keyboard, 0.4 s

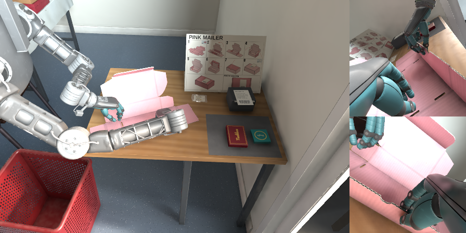R -40 808 763, -7 98 19, -33 -20 92, 0, tips 16 41 125, 28 52 126, 9 53 125, -10 40 60. L -242 785 788, 20 98 8, -92 21 -32, 6, tips 15 -36 124, 21 -57 125, 4 -58 125, -12 -58 122. Base. Camera 861, 2 70 72, 100 -2 0

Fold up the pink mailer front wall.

R> w1 thumb 0 0 1 ring 0 2 -3
